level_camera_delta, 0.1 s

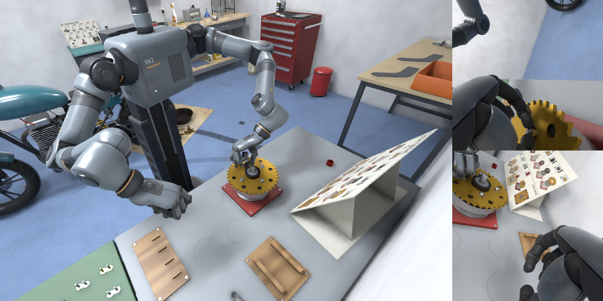R -170 477 313, 0 100 0, 100 0 0, 7, tips 17 30 108, 25 63 109, 6 44 74, -13 40 67. L 27 564 553, -7 92 -38, 99 12 9, 1, tips 17 -31 108, 24 -53 110, 6 -45 63, -13 -42 57. Base. Camera 668, -4 66 75, 100 6 0

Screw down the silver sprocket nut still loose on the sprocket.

R500500500500500500501t500500500i500500500m500500500r500500500 L500500500500500500499t500501500i500500500m500500500r500500500 B500500500
